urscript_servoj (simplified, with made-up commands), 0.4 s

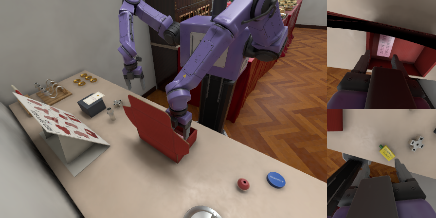R joints 161 53 11 129 -48 -70 33, 390 -293 923, 0 1 -100, 48 -88 -1, 74. L joints 137 -9 21 96 0 -48 42, 498 74 881, 1 0 -100, -1 -100 0, 64. Torso joints 715. Base. Camera 835 313 1393, -55 -51 -67, -62 78 -9
right: servoj([2.8075, 0.9237, 0.1841, 2.2558, -0.8400, -1.2261, 0.5845])
right: rq_move(54)
left: servoj([2.3964, -0.1537, 0.3650, 1.6830, -0.0019, -0.8325, 0.7400])
left: rq_move(82)
set_torso([0.715])
set_base([0.000, 0.000, 0.0000])

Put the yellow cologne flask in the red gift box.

right: servoj([2.6779, 1.1203, 0.1662, 2.2244, -1.0842, -1.2622, 0.0654])
left: servoj([2.7294, 0.1014, 0.2281, 2.0925, -0.0868, -0.7986, 0.5992])
set_base([0.000, 0.000, -0.0003])
